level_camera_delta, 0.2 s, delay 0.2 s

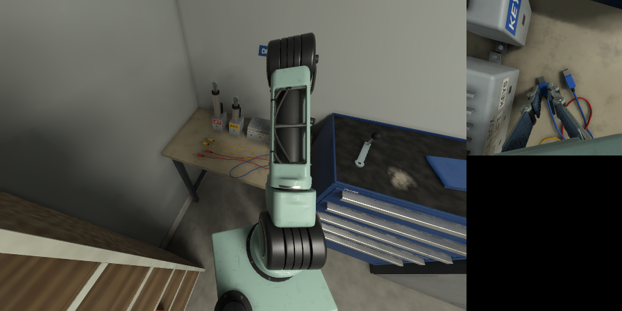R 248 691 555, 9 100 1, 17 -1 -99, 15. Camera 713, 0 79 61, 100 0 0

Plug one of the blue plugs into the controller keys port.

R500478500500497500485
